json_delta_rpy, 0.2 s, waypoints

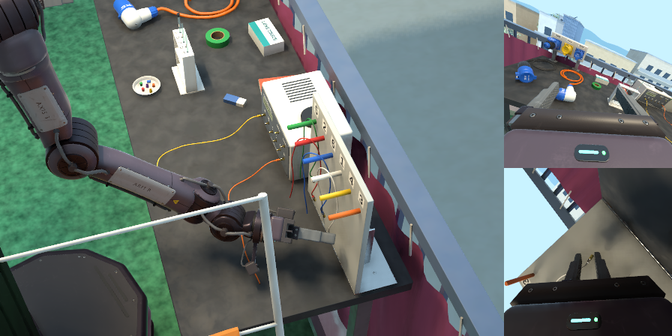R 488 -572 918, 71 -70 -6, 37 44 -82, 24. L 378 397 996, 96 -26 -7, -23 -93 29, 110. Base. Camera -139 -1261 2186, 36 55 -75, 83 -56 -2

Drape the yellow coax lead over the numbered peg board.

{"right": {"position": {"x": -30.8, "y": 9.0, "z": 0.2}, "rotation": {"roll": -2.3, "pitch": 6.8, "yaw": 2.6}}, "left": {"position": {"x": -0.3, "y": -0.1, "z": 0.1}}, "base": {"forward": 0.1, "left": 0.1, "turn_left": 0.0}}
